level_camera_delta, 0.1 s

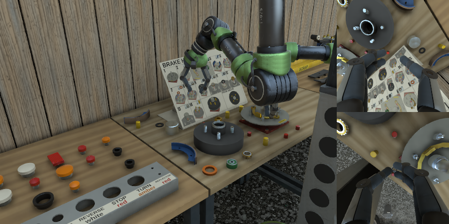R 371 514 1041, -2 100 -2, 8 2 100, 3, tips 0 -11 146, 12 9 147, -12 9 147. L 88 415 1088, 0 100 0, -96 0 27, 30, tips 0 24 145, 12 -23 147, -12 -23 147. Base. Camera 618, -2 43 90, 100 5 0

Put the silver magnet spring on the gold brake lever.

R544488555500513500497t500504499i500497499m500497499 L500500500500500500501t500499500i500500500m500500500 B500500500
